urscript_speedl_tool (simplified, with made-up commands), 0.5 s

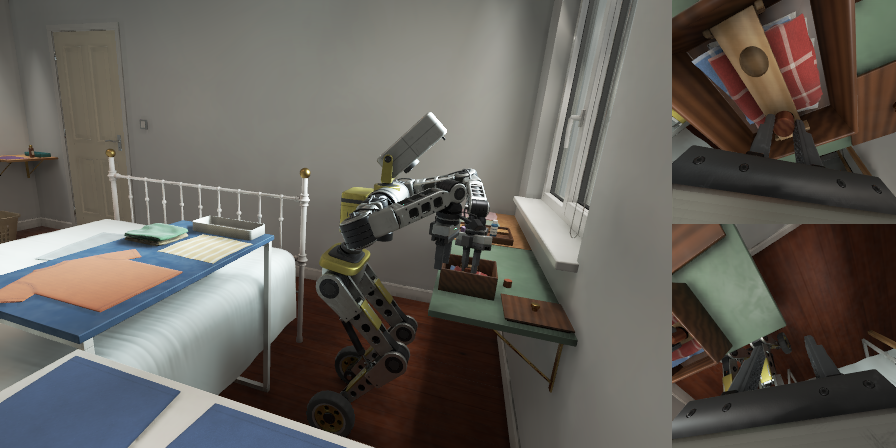R 330 368 1021, -1 100 0, -55 0 -84, 56. L 482 450 1194, -7 98 -19, 55 -12 -83, 27. Base. Camera 1287, 1 26 97, 100 -6 0

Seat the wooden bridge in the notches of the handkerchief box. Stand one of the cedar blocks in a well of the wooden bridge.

right: speedl(in_tool([0.000, 0.000, 0.000, 0.00, 0.00, 0.00]), a=5)
right: rq_move(124)
left: speedl(in_tool([-0.005, 0.005, 0.019, 0.22, 0.29, 0.00]), a=5)
left: rq_move(214)
set_base([0.000, 0.000, 0.000])
